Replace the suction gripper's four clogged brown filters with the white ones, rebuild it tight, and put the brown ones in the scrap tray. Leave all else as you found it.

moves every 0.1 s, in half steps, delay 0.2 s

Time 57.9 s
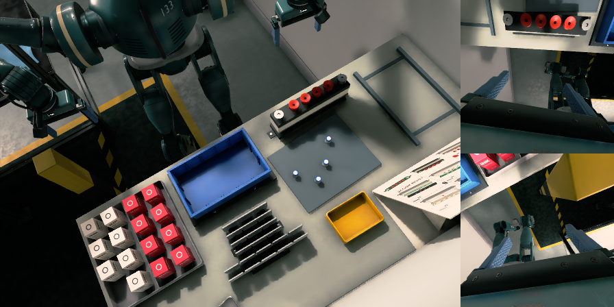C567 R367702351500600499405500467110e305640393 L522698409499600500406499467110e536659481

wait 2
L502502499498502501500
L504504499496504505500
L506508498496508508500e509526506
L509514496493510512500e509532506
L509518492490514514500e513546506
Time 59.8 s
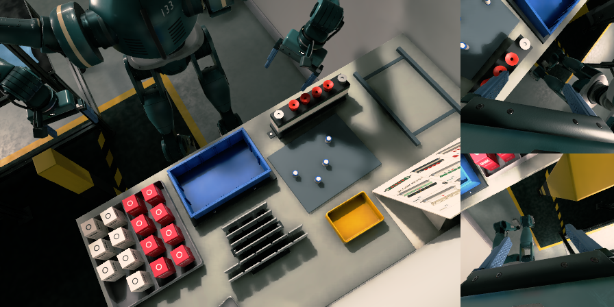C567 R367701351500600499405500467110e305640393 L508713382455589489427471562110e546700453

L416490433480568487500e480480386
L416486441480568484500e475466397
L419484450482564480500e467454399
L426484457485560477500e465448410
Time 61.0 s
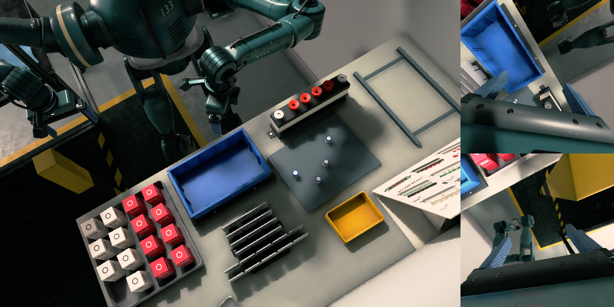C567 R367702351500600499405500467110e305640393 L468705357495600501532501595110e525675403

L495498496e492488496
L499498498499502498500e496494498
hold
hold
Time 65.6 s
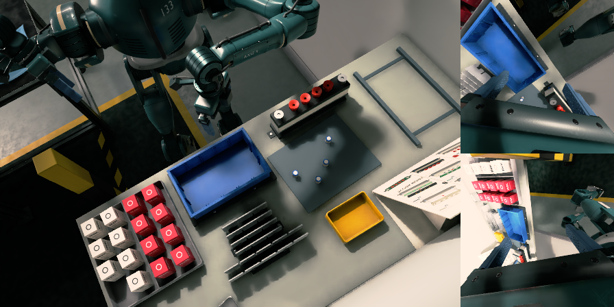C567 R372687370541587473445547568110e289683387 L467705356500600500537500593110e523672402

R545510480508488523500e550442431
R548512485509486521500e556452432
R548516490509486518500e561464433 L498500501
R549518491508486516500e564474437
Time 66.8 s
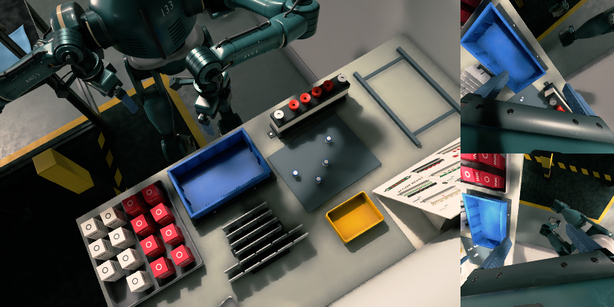C567 R401697366509599494418511556110e328666350 L467705356500600500537500593110e523672402

R531520511504492507500e546508479
R527518511503492505500e544510483
R524516511503494505500e539508486
R521514510503494505500e533506488
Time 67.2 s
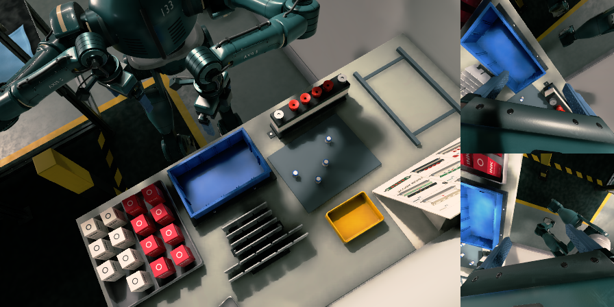C567 R408702368503600498414504550110e338667345 L467705356500600500537500593110e523672402

R517510508e529504493
R512508507501496502500e520506494
R508506504
R507504503501498502500
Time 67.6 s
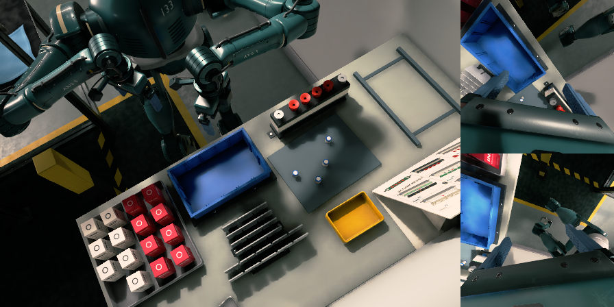C567 R412704370501600500412501548110e344669343 L467705356500600500537500593110e523672402

hold
R500500500
hold
hold
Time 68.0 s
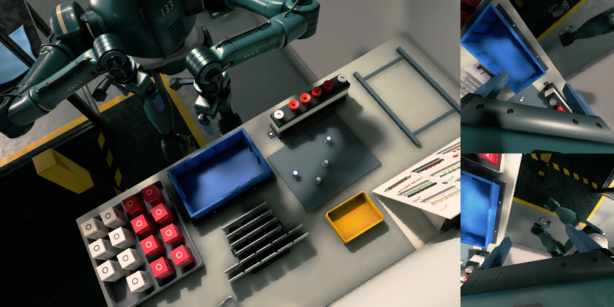C567 R413705370500600500412500547110e346669343 L467705356500600500537500593110e523672402

hold
B502501504
B506502514
B511503526
B516504537
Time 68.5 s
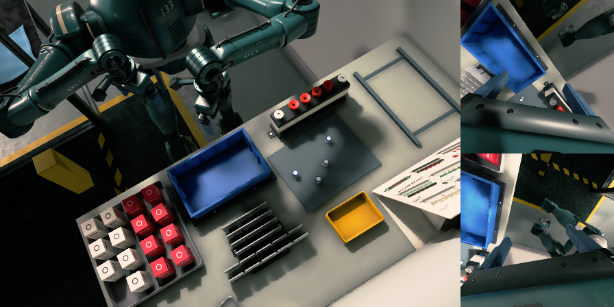C567 R414705370500600500411500546110e348669341 L468705356500600500537500593110e524672403

B521506547
B525508557
B528509564
B530510570
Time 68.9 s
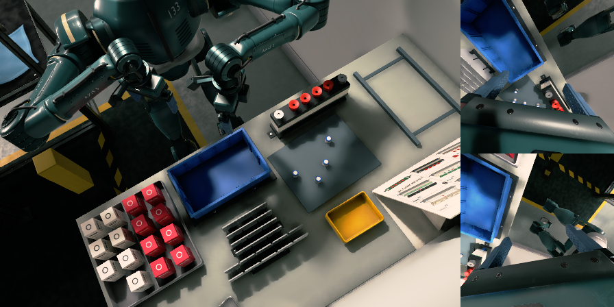C567 R425705366500600500407500537110e361669331 L480705357500600500527500596110e531672408

B532511575
B534512579
B534512579
B534512578
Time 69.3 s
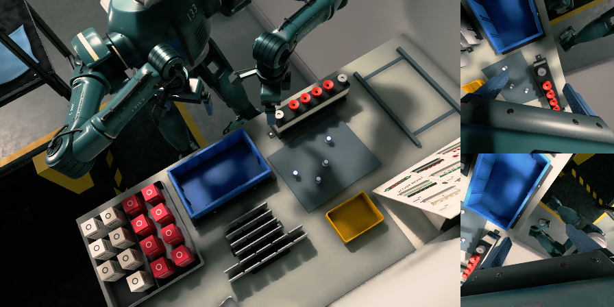C567 R454705360500600500401500514110e405669310 L510705364500600500504500600110e549672429

B533511576
B531510572
B528509566
B524508558
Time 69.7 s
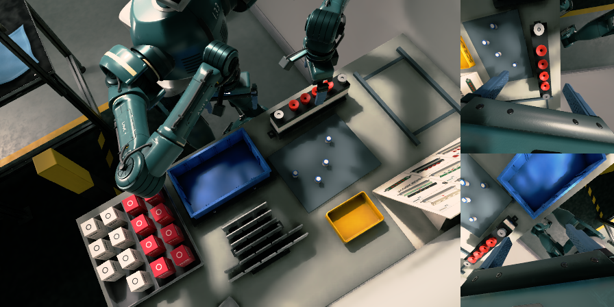C567 R483705360500600500400500491110e446669301 L536705378500600500481500598110e559672449

B521507549
B517506539
B513504529
B507502517
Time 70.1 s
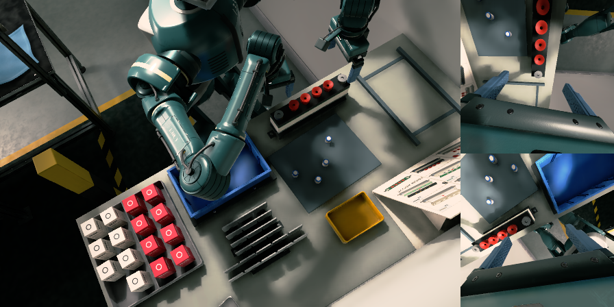C567 R503705365500600500403500475110e474669300 L553705391500600500465500594110e564672464

hold
hold
hold
hold
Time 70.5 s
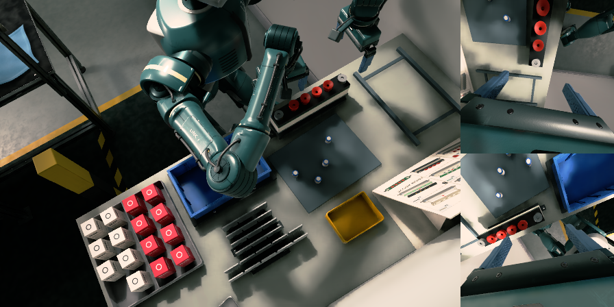C567 R508705367500600500404500471110e480669301 L557705395500600500461500592110e564672467

R496534499500510500460e487496493 L498534498500510500460e501500506
R492566498500518500460e482504488 L495566493500520500460e504512509
R493572496500520500460 L495572493500522500460e505524507
R495560497500518500460 L497562495500520500460e505530503
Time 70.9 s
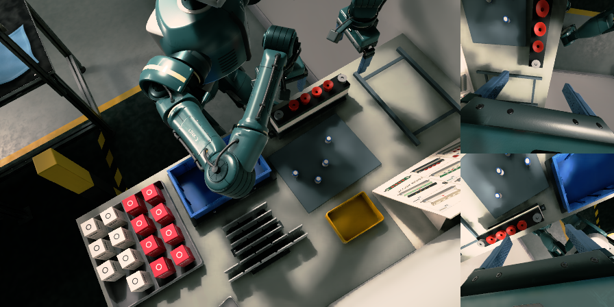C567 R508710367500600500403500476099e478669299 L556709395500600500466500594101e564673468

R494546499500514500460 L498548498500516500460e504524501
R494532501500510500465 L498532498500518500464
R496516499 L498516498500552500500
L498506500500590500500
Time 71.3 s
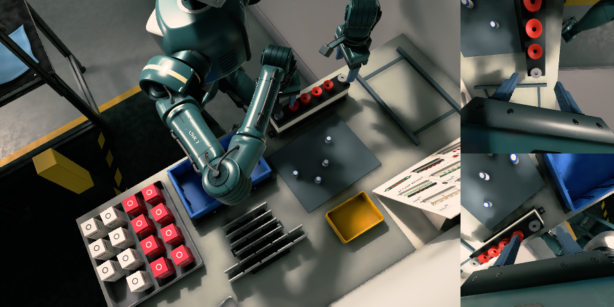C567 R507721367500600500401500486068e478673298 L556721394500600500478500597069e565677468

R500500500 L500500500500608500500
L502500500500610500500e500506498
L500500500500612500500
L500500500500612500500
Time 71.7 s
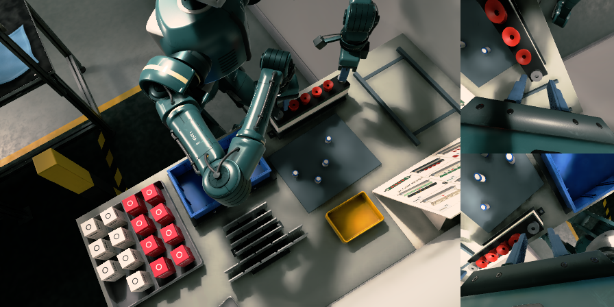C567 R506723367500600500401500489042e477674298 L555723394500600500533500595042e565680467

L500500500500612500500e500504498
L500500500500604500500
L500500500500566500500
L500500500500526500500
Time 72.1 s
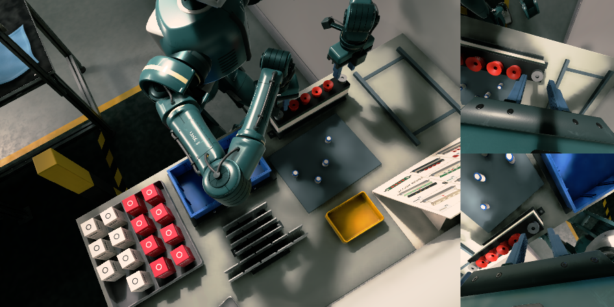C567 R506723367500600500401500488042e477673298 L555723394500600500592500540042e566682467

hold
hold
hold
hold
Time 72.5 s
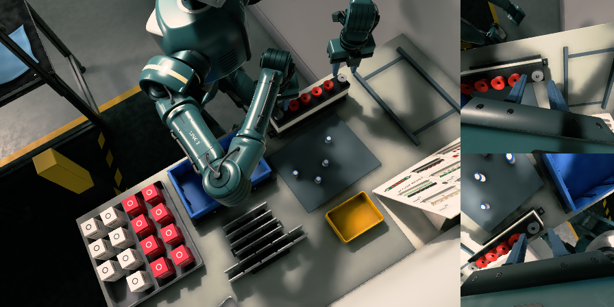C567 R506723367500600500401500488042e478673298 L555723394500600500599500511042e566682467

hold
R509522496 L502526498
R516544493 L503548496
R511548494 L502552498
R504538499502500498500 L500538500
R500520500 L500520500
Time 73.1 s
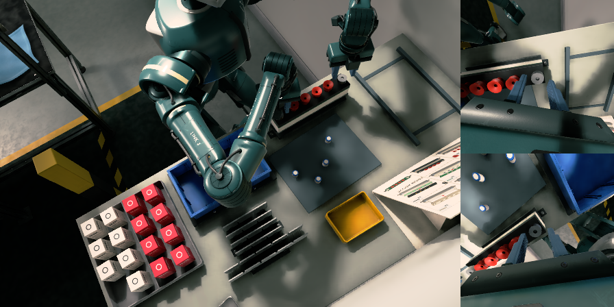C567 R508729366500600500401499488042e478678297 L556729393500600500599500511042e566686467

hold
hold
R500500500500500500460 L500500500500500500460
R500500500500500500460 L498500500500500500460
